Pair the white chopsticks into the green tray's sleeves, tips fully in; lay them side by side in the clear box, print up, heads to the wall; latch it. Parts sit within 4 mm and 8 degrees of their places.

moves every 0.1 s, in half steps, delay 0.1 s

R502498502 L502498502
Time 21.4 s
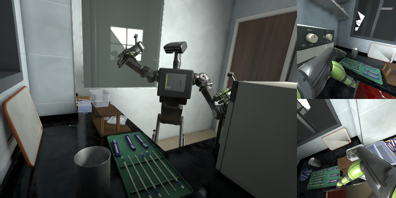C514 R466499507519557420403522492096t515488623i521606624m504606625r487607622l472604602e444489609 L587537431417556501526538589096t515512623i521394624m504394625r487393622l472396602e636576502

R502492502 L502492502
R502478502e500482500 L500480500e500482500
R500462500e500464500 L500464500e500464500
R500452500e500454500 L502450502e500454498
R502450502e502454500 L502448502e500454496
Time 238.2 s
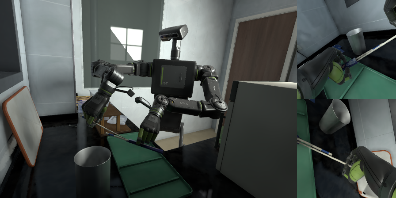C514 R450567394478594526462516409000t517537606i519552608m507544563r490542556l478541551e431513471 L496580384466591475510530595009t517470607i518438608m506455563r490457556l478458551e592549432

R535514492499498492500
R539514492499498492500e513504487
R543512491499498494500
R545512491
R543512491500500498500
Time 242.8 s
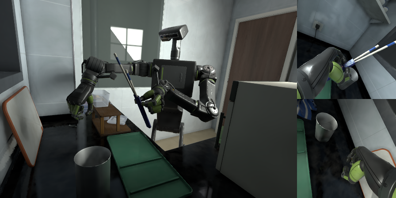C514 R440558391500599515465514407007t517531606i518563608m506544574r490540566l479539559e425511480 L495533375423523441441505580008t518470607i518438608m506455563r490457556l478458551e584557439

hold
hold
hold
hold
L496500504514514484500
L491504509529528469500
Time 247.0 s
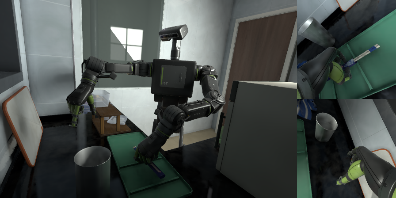C514 R440558391500599515465514407069t516489623i515603625m506544574r490540566l479539559e425511480 L506596381507599514591488540008t518470607i518438608m506455563r490457556l478458551e586541429

hold
Rt500502501i500499501 L502500502
Rt500512501i500489500 L502512502498502500500
L502524502496504498500
Rt500512501i500489500 L502524504
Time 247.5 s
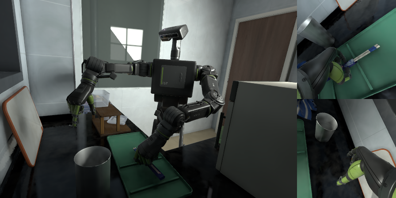C514 R440558391500599515465514407060t515495625i515594626m506544574r490540566l479539559e425511480 L506598381507599513591488539008t518470607i518438608m506455563r490457556l478458551e585542429

Rt500511500i500489500 L502516504
Rt500512500i500487500
Rt500510500i500489500 L502500502
Rt500510500i500489500
Rt500510500i500495500
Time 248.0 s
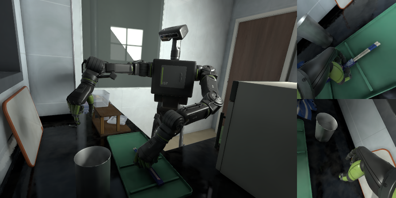C514 R440558391500599515465514407032t515512625i516576626m506544574r490540566l479539559e425511480 L506601381507599512591488539009t518470607i518438607m506455563r490457556l478458551e584543430

Rt500509500i500496500
Rt500500499i500496499 Lt500495498i501505498
Rt500501500i499498500 Lt500498499i500502499
Rt500502500i500497500 Lt500501500i500499500
Rt500508499i500494499m500500498r500501498l500500499 Lt500503501i500497500
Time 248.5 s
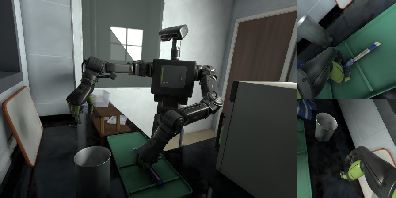C514 R440558391500599515465514407023t515519624i515571625m506544574r490540566l479539559e425511480 L506601381507599512591488539009t518470607i518438607m506455563r490457556l478458551e584543430

Rt500501500i500499500m500500501r500501500l500500501 Lt499505500i499495500
Rt500501500i500502500m500500501r500500501l500500501 Lt499508499i499491500m500501505r500500503l500501501
Rl500500501 Lt499505499i499494500m500501506r500502506l501502505
Lt500502499m500500506r500501504l501501504
Lt500499500m500500506r501503504l501501503
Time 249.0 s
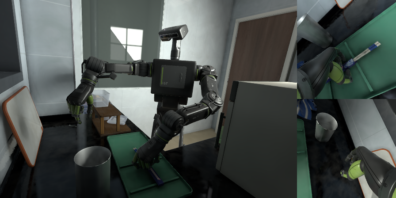C514 R440558391500599515465514407020t515522624i516571625m506544574r490540566l479539560e425511480 L506601381508599512591488539020t517478607i517430607m506456567r490458560l478460554e584543430

Lm500501505r501502504l501502503
L502496502m500501504
Lr500500502
L502492504m500500501r499499501l500500501
L503470506m500500501r499499501e509486493
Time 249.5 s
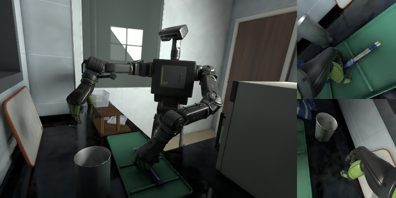C514 R440558391500599515465514407020t515522624i516571625m506544574r490540566l479539560e425511480 L506601381508599512591488539019t517477607i517430607m506456574r490460565l479462558e584543430

L505446510498496500500l500499501e525478485
L509448529494484499500r500500501
L514466553490474497500l500499501
R508498501500502500500 L517476569485468495500
R540514496500514502500 L519478584483458494500
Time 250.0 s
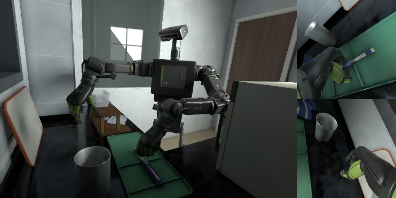C514 R440558391500599515465514407020t515522624i516571625m506544574r490540566l479539560e425511480 L509591391508600506583490555019t517477607i517430607m506457574r490460566l478461559e597541428

R578532492503526506500 L521478600479452494500
R597540488503532508500 L523476604478454498500
R603540487503534508500e559512427 L527472606474460505500
R601540489503534508500e567514429 L531470605473472511500
R599538488503532508500e575516430 L533468605470486517500
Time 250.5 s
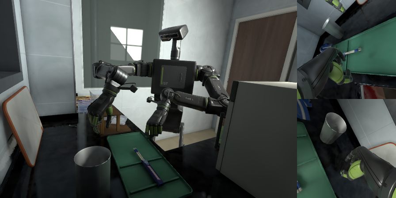C514 R462568388499598517442514420020t515522624i516571625m506544574r490540566l479539560e434514468 L514585415507599489558505581019t517477607i517430607m506457574r490460566l478461559e601546430

R599540488503532508500 L534470599470494519500
R599542490503534508500 L533474589472498519500
R601538487503534508500 L523480562479500514500
R599540488503532508500 L511490533491502507500e498504504
R595542488503532508500 L503496514
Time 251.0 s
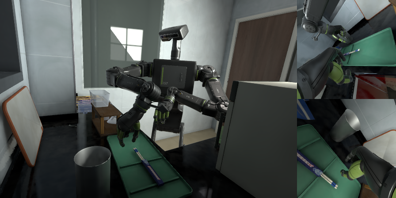C514 R492580384498598521417510445020t515522624i516571625m506544574r490540566l479539560e465522448 L521578436491593465551534579019t517477607i517430607m506457574r490460566l478461559e604554434

R589546489501530508500
R560548494501520506500 L500500504500500498500
R526548499
R504536502
R500520502
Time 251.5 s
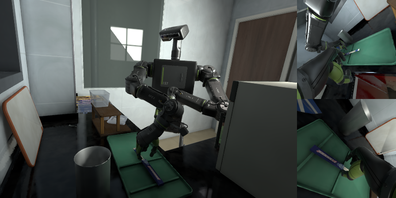C514 R505593383498597523409507458020t515522624i516571625m506544574r490540566l479539560e484528445 L522578437492593465551534579019t517477607i517430607m506457574r490460566l478461559e603554434

R500506502
hold
hold
R500498502500502500500
hold
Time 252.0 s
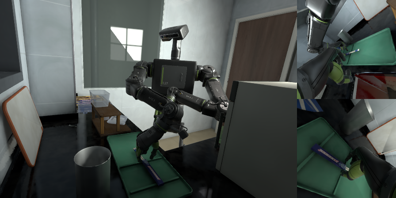C514 R505594383498597522409507459020t515522624i516571625m506544574r490540566l479539560e486530445 L522578437492593465551534579019t517477607i517430607m506457574r490460566l478461559e603554434

L498500500
hold
L498498502
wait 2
R500504502498496500500
R500512500498492500500e498498500
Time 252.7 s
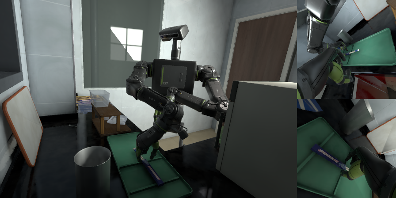C514 R505594383498597522409507459020t515522624i516571625m506544574r490540566l479539560e486530445 L521578437492593465551534579019t517477607i517430607m506457574r490460566l478461559e603554434

R500516500500492500500
R500514498500494500500
R502512502500496500500
R500508502
R500508502
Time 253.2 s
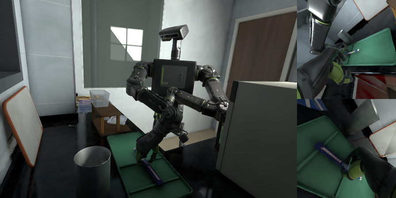C514 R505599382496598522412507453020t515522624i516571625m506544574r490540566l479539560e486531445 L521578437492593465551534579019t517477607i517430607m506457574r490460566l478461559e603554434

R500508502
R500506504
hold
hold
R500498504t500505500i500497500
R500492504
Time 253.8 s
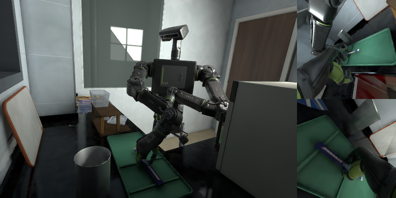C514 R505600382496598521412506453020t515522624i515571625m506544574r490540566l479539560e486531445 L521578437492593465551534579019t517477607i517430607m506457574r490460566l478461559e603554434

R500490502t500505500i500496500
R498492502t500504500i500496500
Rt500504500
Ri500496500
Rt499500500i499500500
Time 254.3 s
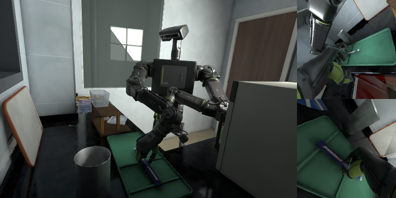C514 R505599382496598522412507453011t515529624i515566625m506544574r490540566l479539560e486531445 L521578437492593465551534579019t517477607i517430607m506457574r490460566l478461559e603554434

R500498502t500504499i500496499m500500499r500500499l500500499
Rt501508498i501492498m500500497r500500497l500500497
Rt501509497i501491497l501500497
Rt501510498i501491498m500500497r500500497
R500496502m500500497r500500497l501501497
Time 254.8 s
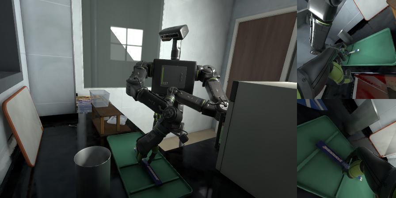C514 R505599382496598522412507453008t515530624i515563625m506544572r490540563l479539557e486531445 L521578437492593465551534579019t517477607i517430607m506457574r490460566l478461559e603554434

R500482502m500500497r500500497
R500464502t501510497m500500497r500500497
R498440504500498500500m500500497r500500497l500500498
R495420511500492500500
R490414523500472500500i501491498m500500497r500501497l500500498
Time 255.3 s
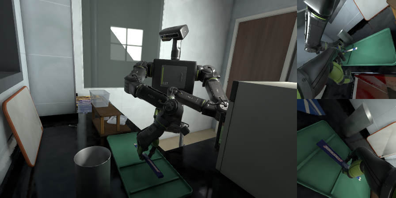C514 R505589382496598521412507452008t515531624i515564625m506544567r490540559l479540554e483528445 L521578436492593465551534579019t517477607i517430607m506457574r490460566l478461559e603554434

R486424540500452502500e413454513
R483432548500444502500m500500497l500501498
R481436550502440502500
R481440548502438502500m500501498r499501499
R481440548502438502500
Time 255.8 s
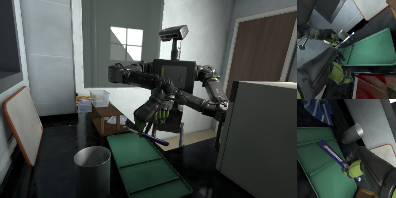C514 R500568394484597516449505414008t515531624i515564625m507544563r490541557l478541551e456514451 L521578437492593465551534579019t517477607i517430607m506457574r490460566l478461559e603554434

R483440550502440502500e422462546
R483440550500440500500r500502499l500501500e429462552
R483440550500440500500
R481440550500440502500
R483438548500440502500
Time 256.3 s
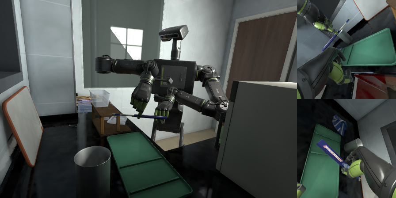C514 R495554406477597505499505400008t515531624i515564625m507545563r490543556l478542551e440507462 L521578437492593465551534579019t517477607i517430607m506457574r490460566l478461559e603554434

R483440548500440500500
R483440548500440500500
R483444546500442500500
R491464527500464500500
R499486508e493492513
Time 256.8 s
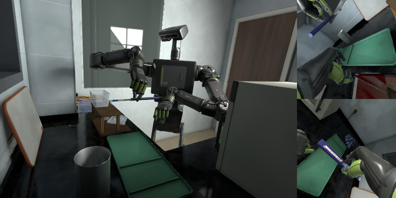C514 R489538418477597490552504415008t515531624i515564625m507545563r490543556l478542551e424502482 L521578437492593465551534579019t517477607i517430607m506457574r490460566l478461559e603554434

hold
hold
hold
Rt500509497i502491497
R500498504
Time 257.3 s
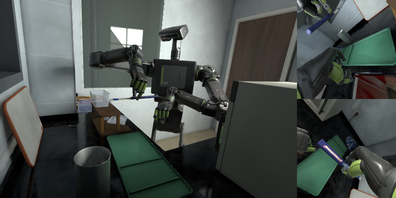C514 R490538417477597491552504415008t515531624i515564625m507545563r490543556l478542551e424501482 L521578437492593465551534579019t517477607i517430607m506457574r490460566l478461559e603554434

R500498504
hold
hold
B500500499
B497497492
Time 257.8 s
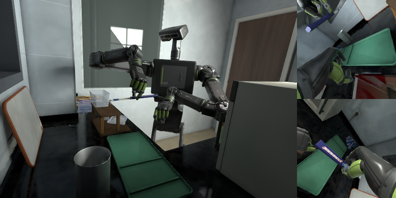C514 R489538418477597491552504415008t515531624i516563625m507545563r490543556l478542551e424502483 L521578437492593465551534579019t517477607i517430607m506457574r490460566l478461559e603554434

B491493478
R499496506500500500500 B485489463
B480485449
B476481439
B473479432
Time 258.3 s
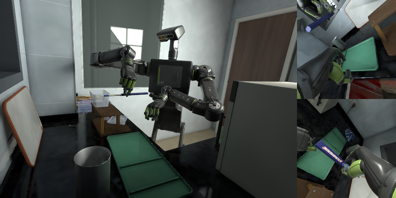C514 R473538434476597494540505409008t515531624i516563625m507545563r490543556l478542551e417501503 L507578449487593467561534572019t517477607i517430607m506457574r490460566l478461559e591554436

B472479431
B473480432
B475482437
B478484445
B483487458
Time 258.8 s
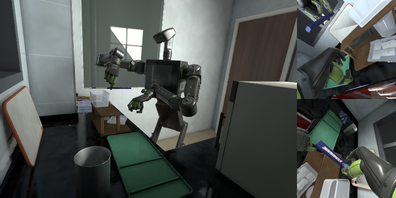C514 R445538476475597501515504401008t515531624i516563625m507545563r490543556l478542551e410501561 L482578481479593471578534553019t517477607i517430607m506457574r490460566l478461559e557554447

B490491473
R502500496 B496496487
B498497491
B498492482
Rt502510498i501493498 B496486466
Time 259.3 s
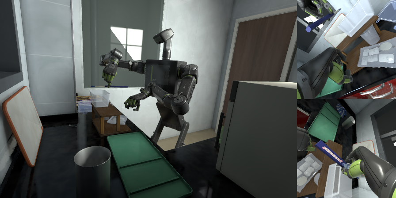C514 R439538487475597503507505400008t515531624i516563625m507545563r490543556l478542551e410501576 L476578489477593473582534547019t517477607i517430607m506457574r490460566l478461559e548554451

B494480452
B492475441
B491471434
B490470430
B490470430
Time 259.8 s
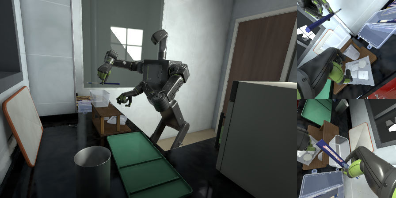C514 R419538525477597508484505401008t516531624i516563625m507545563r490543556l478542551e412501617 L456578519471593479590534527019t517477607i517430607m506457574r490460566l478461559e517554464

B491472432
B491474437
B492477446
B494482457
B497488471
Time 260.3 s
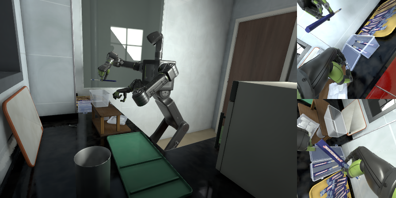C514 R409538565479597513463504407008t516531624i516563625m507545563r490543556l478542551e422501655 L443578550467593485594534506019t517477607i517430607m506457574r490460566l478461559e491554483

B499494486
hold
hold
hold
hold
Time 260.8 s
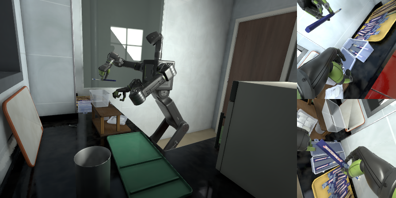C514 R408538567480597514461505408008t516531624i516563625m507545563r490543556l478542551e423501659 L442578553467593487594534504019t517477607i517430607m506457574r490460566l478461559e488554485

hold
hold
hold
hold
R477526494498478498500 L501466472506498495500
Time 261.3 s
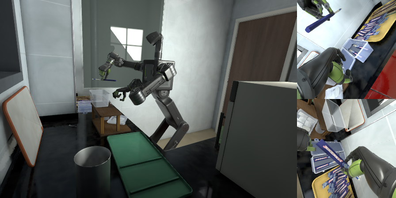C514 R408538568480597514461505408008t516531624i516563625m507545563r490543556l478542551e423502659 L442578553467593486594534504019t517477607i517430607m506457574r490460566l478461559e488554485

R451554491498456496500 L501432448509498491500
R440566488495448494500 L498420440509498491500e514454444
R442566484496446496500 L498420438511498491500e516450446
R456570481496446498500 L500422438511498491500e521450448
R475576474496446500500 L500422438509498491500
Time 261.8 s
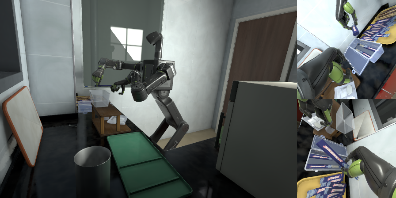C514 R394556564480598502507503400008t516531624i516563625m507545563r490543556l478542551e422513658 L442558538476597495596525509019t517477607i517430607m506457574r490460566l478461559e493542471

R495576468499450506500 L500420440511496491500
R510576465499454508500 L500422440511496491500
R515568472499464506500 L500426444509498491500
R510556483498478504500 L501436452509500491500
R507544491 L501456468
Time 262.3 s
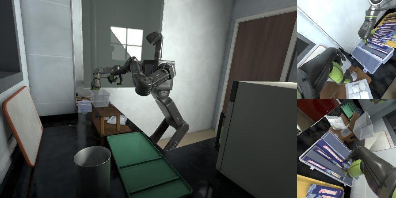C514 R394574557477597493541503409008t516531624i516563625m507545563r490543556l478542551e420522651 L441540524483598502598517512019t517477607i517430607m506457574r490460566l478461559e498533463

R504532498500498502500e499508494 L500476484502498498500
R502518502 L501490494
R502506502
R502502500 L502498500500500500500
hold
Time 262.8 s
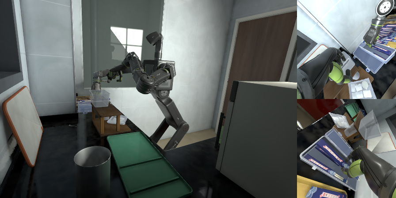C514 R394581556477597493543504410008t516531624i516563625m507545563r490543556l478542551e420525649 L441536521485599504598514513019t517477607i517430607m506457574r490460566l478461559e500529460

hold
hold
R498510498498500504500
R494522497497498508500
R496530498497498506500
R500530500
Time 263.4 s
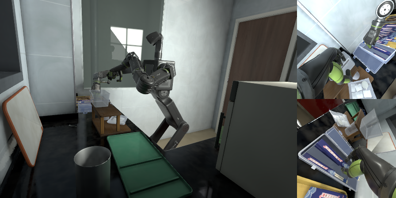C514 R393585555473596491544504410008t516531624i516563625m507545563r490543556l478542551e421527649 L441536521485599504598514513019t517477607i517430607m506457574r490460566l478461559e500529460

R502528500
R502526500
R502516502
R502506502
hold
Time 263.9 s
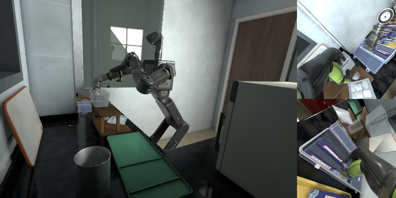C514 R393592555473596491544503410008t516531624i516563625m507545563r490543556l478542551e421530648 L441536521485599504598514513019t517477607i517430607m506457574r490460566l478461559e500529460

hold
R502498500
hold
Rt500510497
hold
R502498500
R502506500
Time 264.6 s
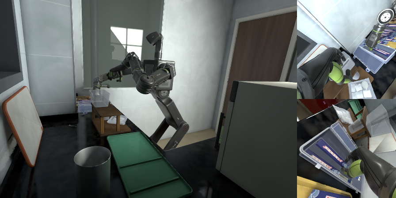C514 R393592555473596491544504410008t516531624i516563625m507545563r490543556l478542551e421530648 L441536521485599504598514513019t517477607i517430607m506457574r490460566l478461559e500529460

R502514500500502502500
R502516500
R502512500
R502512500
R502512500
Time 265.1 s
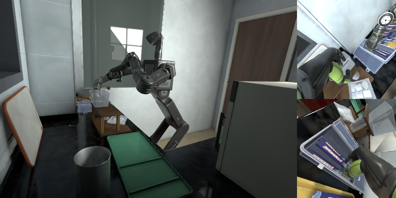C514 R393596555472596491543504410008t516531624i516563625m507545563r490543556l478542551e422532648 L441536521485599504598514513019t517477607i517430607m506457574r490460566l478461559e500529460

R502506500
hold
hold
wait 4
Rt500505499i500496499
Rt501500500i500499500
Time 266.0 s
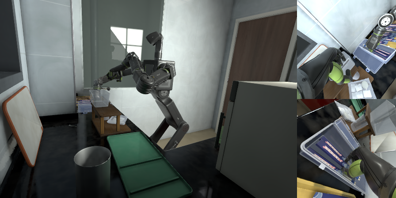C514 R393597555472596491543504410008t516531624i516564625m507545563r490543556l478542551e422533648 L441536521485599504598514513019t517477607i517430607m506457574r490460566l478461559e500529460

Rt500498500i500502500
Rt500498500i500502500
Ri500502500
Rt500497500m500499505r500498504l501498503
Rt499497500m500499506r500499503l500499503
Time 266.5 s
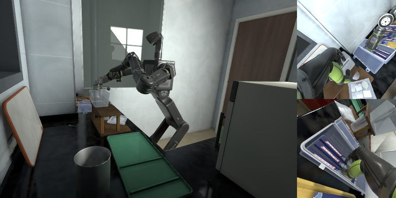C514 R393597555472596491543504410012t516529624i516566625m507545564r490543557l478542552e422533648 L441536521485599504598514513019t517477607i517430607m506457574r490460566l478461559e500529460

Ri499501500m500500506r500498507l500499504
Rm500501504r500499504l500499502
Rm500501503r500500504l501498504
Rr500500502
Rm499500502r500500502l501499504
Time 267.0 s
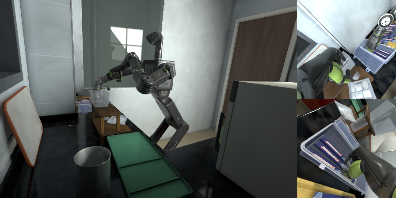C514 R393597555472596491543504410015t515526624i515567625m507545571r490541563l479539557e422533648 L441536521485599504598514513019t517477607i517430607m506457574r490460566l478461559e500529460

R502486500r500500502l500500502
R502468500m500500502r500500502
R502452500r500499501
R502442500m500500501e495470507
R500436500m500499501e495468507
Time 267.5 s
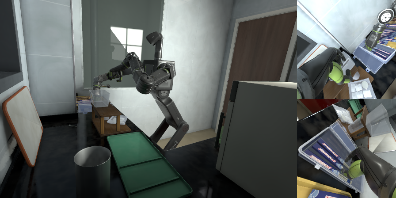C514 R393588555472595491543504410015t515526624i515567625m506545573r490540566l478539559e421529649 L441536521485599504598514513019t517477607i517430607m506457574r490460566l478461559e500529460

R502442502e494474501
R502456500m500499501
R502470500
R502484500
hold
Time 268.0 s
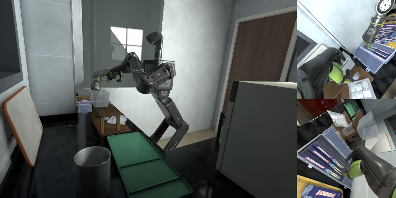C514 R392578555472596491543504410014t515526624i515567625m506543574r490540566l478539559e420524650 L441536521485599504598514513019t517477607i517430607m506457574r490460566l478461559e500529460

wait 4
R504500500
hold
hold
hold
R531494493508480515500t500495500i500505500
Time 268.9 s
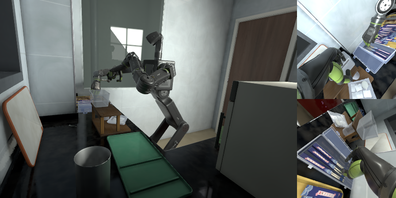C514 R393578555472596491543504410014t515526624i515567625m506543574r490540566l478539559e420524650 L441536521485599504598514513019t517477607i517430607m506457574r490460566l478461559e500529460

R563490485515462531500
R575486482516458537500
R573486482516458537500
R571488483518456536500
R569490485516456535500e488476463
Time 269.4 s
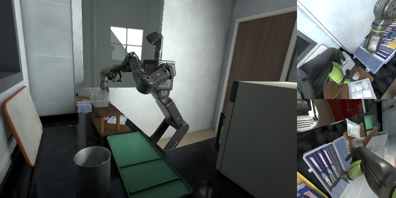C514 R408575551449585489566531431021t515521624i515572625m506543574r490540566l478539559e419521646 L442536521485599504598514513019t517477607i517430607m506457574r490460566l478461559e500529460

R569490485512454535500
R567488487508454535500
R565490489506454536500
R565490489502454536500
R563490489502454536500
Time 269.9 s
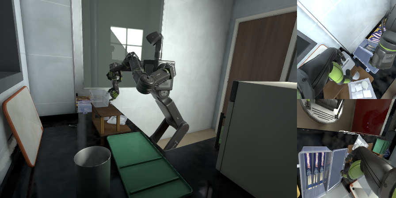C514 R425572546431565469572560466022t515521624i515572625m506543574r490540566l478539559e416516637 L442536520485599504598514513019t517477607i517430607m506457574r490460566l478461559e500529460

R561496490502454534500
R555514490501458530500
R543532491501468524500
R526542495499482514500
R510546501
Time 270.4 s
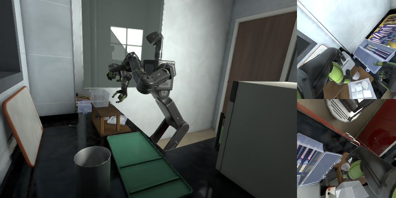C514 R440576542431546444560579492022t515521624i515572625m506543574r490540566l478539559e416518628 L442536520485599504598514513019t517477607i517430607m506457574r490460566l478461559e500529460

R502534502
R500518502
hold
R502500502
hold
